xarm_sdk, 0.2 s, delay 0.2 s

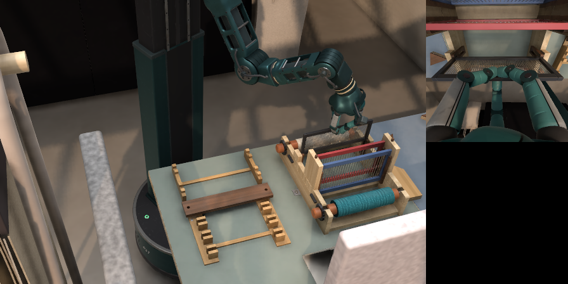R 536 125 183, -2 3 -100, -82 -57 0, 3, tips 0 -6 151, 6 4 150, -14 8 152. Base. Camera 1128 -937 1238, -53 49 -70, 67 75 2
arm.set_servo_cartesian([536.1, 125.5, 183.4, 179.9, 2.2, -55.0])
arm.set_gripper_position(18)
arm.move_thumb(0.0, -6.4, 151.2)
arm.move_index(6.2, 3.6, 149.8)
arm.move_middle(-13.9, 8.0, 151.7)
base.move(0.0, 0.0, 0.0)

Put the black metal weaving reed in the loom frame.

arm.set_servo_cartesian([536.7, 127.4, 146.9, 179.3, 2.0, -55.0])
arm.set_gripper_position(0)
arm.move_thumb(0.0, 5.8, 144.0)
arm.move_index(-8.2, -4.5, 139.8)
arm.move_middle(4.2, -2.5, 141.0)
